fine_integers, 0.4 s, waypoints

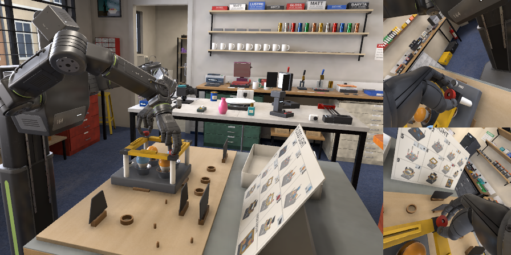R 592 -123 165, 0 -1 -100, 68 -73 1, 22, tips 13 20 105, 21 55 106, 5 54 105, -8 36 47, -18 35 42. L 423 54 164, 0 1 -100, 49 87 1, 22, tips 13 -20 104, 20 -53 106, 5 -56 106, -9 -36 47, -18 -35 43. Base. Camera 860 -964 476, -23 94 -26, 97 25 3
59167,-12314,16546,29135,11446,-53,2187,1268,2014,10469,2087,5536,10588,528,5386,10458,-812,3571,4735,-1845,3525,4229,42310,5363,16399,7878,30391,104,2161,1270,-2050,10437,2033,-5316,10586,528,-5626,10555,-865,-3578,4726,-1831,-3540,4266,0,0,0

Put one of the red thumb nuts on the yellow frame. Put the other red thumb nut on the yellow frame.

59251,-12067,16961,20816,23502,-14,3434,1269,1569,10469,1995,6408,10495,529,6140,10462,-812,3421,5192,-1796,3365,4650,42440,5229,16844,-6237,30771,78,3577,1269,-1593,10437,1986,-6512,10489,530,-6340,10460,-865,-3428,5186,-1782,-3379,4636,4,-9,1
